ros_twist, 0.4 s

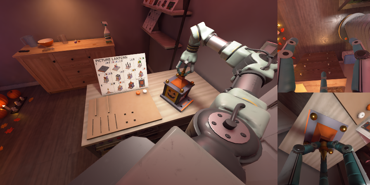R 323 -645 255, 0 0 -100, 98 -18 0, 20, tips 0 -18 146, 16 9 146, -16 9 146. L 308 502 277, 0 0 -100, 0 -100 0, 142, tips 0 82 147, 71 -41 147, -71 -41 147. Base. Head -40 46. Camera 85 -52 646, 53 -45 -72, -65 -76 0

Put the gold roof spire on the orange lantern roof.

right_twist: {linear: {x: 0.001, y: 0.002, z: -0.003}, angular: {x: 0.00, y: 0.00, z: 1.04}}
right_gripper: {position: 0.023}
right_thumb: {thumb_x: 0.000, thumb_y: -0.036, thumb_z: 0.014}
right_index: {index_x: 0.047, index_y: 0.023, index_z: 0.023}
right_middle: {middle_x: -0.041, middle_y: 0.027, middle_z: 0.021}
left_twist: {linear: {x: 0.000, y: 0.000, z: 0.000}, angular: {x: 0.00, y: 0.00, z: 0.00}}
left_gripper: {position: 0.142}
left_thumb: {thumb_x: 0.000, thumb_y: 0.000, thumb_z: 0.000}
left_index: {index_x: 0.000, index_y: 0.000, index_z: 0.000}
left_middle: {middle_x: 0.000, middle_y: 0.000, middle_z: 0.000}
cmd_vel: {linear: {x: 0.000, y: 0.000}, angular: {z: 0.000}}
head: {pan: 0.00, tilt: 0.00}
